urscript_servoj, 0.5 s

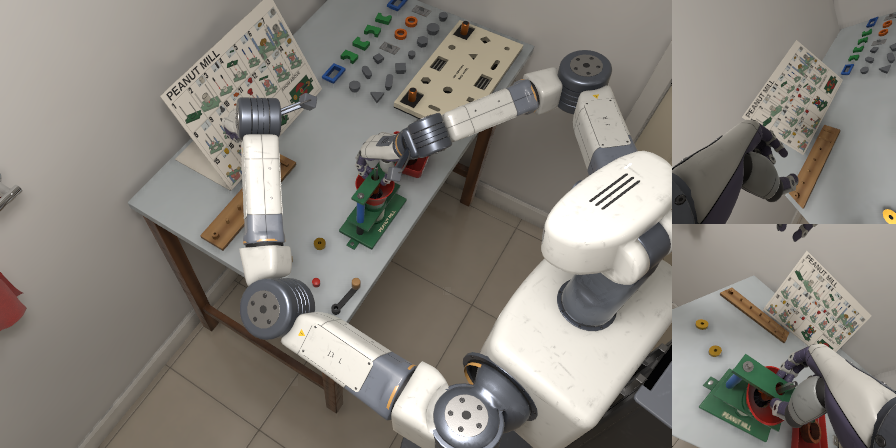R joints 89 47 -96 113 53 -64 65, 564 -142 168, 1 0 -100, 98 19 1, 27, tips 15 25 124, 23 67 125, 6 68 125, -10 43 56, -22 42 51. L joints 82 11 -54 62 51 -81 21, 728 44 304, 0 1 -100, -94 33 0, 15, tips 15 -25 125, 15 -68 125, 6 -43 74, -10 -40 66, -21 -40 59. Torso joints 740. Base. Camera 45 480 1268, 38 -36 -85, -71 -70 -2
servoj([1.5613, 0.8238, -1.6809, 1.9780, 0.9289, -1.1249, 1.1285]) # right
rq_move(183) # right
set_thumb([0.015, 0.025, 0.124]) # right
set_index([0.023, 0.067, 0.125]) # right
set_middle([0.006, 0.068, 0.125]) # right
set_ring([-0.010, 0.043, 0.056]) # right
set_little([-0.022, 0.042, 0.051]) # right
servoj([1.4369, 0.1934, -0.9405, 1.0758, 0.8864, -1.4172, 0.3613]) # left
rq_move(214) # left
set_thumb([0.015, -0.025, 0.125]) # left
set_index([0.015, -0.068, 0.125]) # left
set_middle([0.006, -0.043, 0.074]) # left
set_ring([-0.010, -0.040, 0.066]) # left
set_little([-0.021, -0.040, 0.059]) # left
set_torso([0.740])
set_base([0.000, 0.000, 0.0000])

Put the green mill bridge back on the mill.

servoj([1.5509, 0.8245, -1.6839, 1.9794, 0.9150, -1.1200, 1.1346]) # right
rq_move(222) # right
set_thumb([0.017, 0.039, 0.120]) # right
set_index([0.023, 0.060, 0.123]) # right
set_middle([0.006, 0.061, 0.123]) # right
set_ring([-0.011, 0.043, 0.056]) # right
servoj([1.4365, 0.1939, -0.9404, 1.0769, 0.8864, -1.4174, 0.3616]) # left
set_thumb([0.015, -0.026, 0.125]) # left
set_index([0.015, -0.069, 0.125]) # left
set_middle([0.006, -0.044, 0.074]) # left
set_base([0.000, 0.000, -0.0001])
